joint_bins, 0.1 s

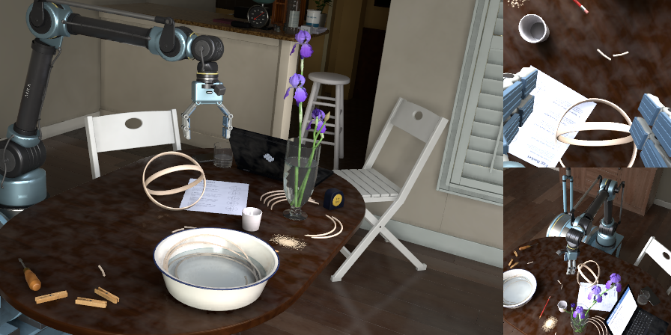R joints 83 16 92 -6 84 -126, 317 -705 1029, -10 -12 -99, -69 72 -2, 105. Camera -1164 -1561 1565, 85 40 -34, 45 -89 9

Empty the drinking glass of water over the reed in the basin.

118 124 128 124 127 139 224
